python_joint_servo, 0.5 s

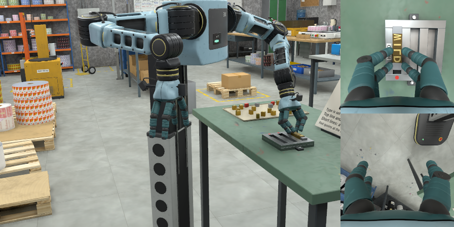R joints 91 147 -102 138 -99 82 82, 151 -482 1071, 0 0 -100, 0 100 0, 112, tips 19 -66 131, 19 66 131, -19 66 131, -19 -66 131. L joints 66 57 -113 119 36 -40 128, 379 141 907, 29 -31 -91, -74 -68 -1, 15, tips 19 16 131, 19 -15 131, -19 -16 131, -19 16 131. Torso joints 857. Base. Camera 627 -1361 1369, -46 85 -25, 88 46 -4
right.servo_j([1.582, 2.557, -1.789, 2.403, -1.735, 1.437, 1.428])
right.gripper.move(0.112)
right.move_thumb(0.019, -0.066, 0.131)
right.move_index(0.019, 0.066, 0.131)
right.move_middle(-0.019, 0.066, 0.131)
right.move_ring(-0.019, -0.066, 0.131)
left.servo_j([1.151, 1.001, -1.965, 2.081, 0.637, -0.705, 2.229])
left.gripper.move(0.015)
left.move_thumb(0.019, 0.016, 0.131)
left.move_index(0.019, -0.015, 0.131)
left.move_middle(-0.019, -0.016, 0.131)
left.move_ring(-0.019, 0.016, 0.131)
torso.move(0.857)
base.move(0.000, 0.000, 0.000)

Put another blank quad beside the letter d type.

left.servo_j([1.150, 1.001, -1.965, 2.080, 0.635, -0.705, 2.230])
left.gripper.move(0.029)
left.move_thumb(0.019, 0.023, 0.131)
left.move_index(0.019, -0.022, 0.131)
left.move_middle(-0.019, -0.015, 0.128)
left.move_ring(-0.019, 0.015, 0.128)
